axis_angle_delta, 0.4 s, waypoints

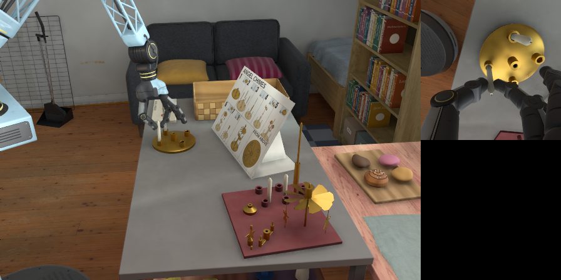R 637 -4 106, 2 -17 -99, 97 -23 6, 6, tips 0 -16 175, 30 94 176, 0 13 177, -30 94 176. Camera -62 -1254 798, 53 70 -48, 79 -61 -2

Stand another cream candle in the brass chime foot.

position: -0.1 0.0 -0.7; rotation: 0.00 0.80 0.60 0.1; gripper: 0.0; thumb: 0.0 1.1 -0.4; index: 0.0 0.0 0.0; middle: 0.0 -2.1 -1.0; ring: 0.0 0.1 0.0
